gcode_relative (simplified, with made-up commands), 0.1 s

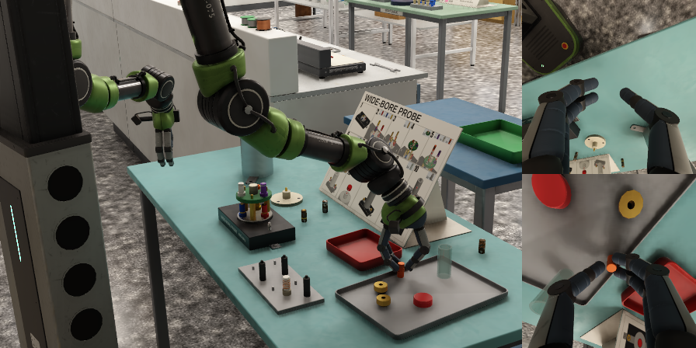R 497 -340 797, 0 0 -100, -53 85 0, 10, tips 0 -14 145, 12 13 146, -12 13 146. L 373 391 886, 0 0 -100, 64 77 0, 30, tips 0 24 145, 12 -23 146, -12 -22 146. Base. Camera -549 -1254 1511, 56 75 -34, 79 -61 -5

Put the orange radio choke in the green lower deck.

T1 G91 G1 X0.0 Y0.0 Z0.0 A0.0 B0.0 C0.0 S2.1
T1 M100 (index) 0.0 -1.3 0.0
T1 M100 (middle) 0.0 -2.0 0.0
T2 G91 G1 X0.0 Y0.0 Z0.0 A0.0 B0.0 C0.0 S29.9
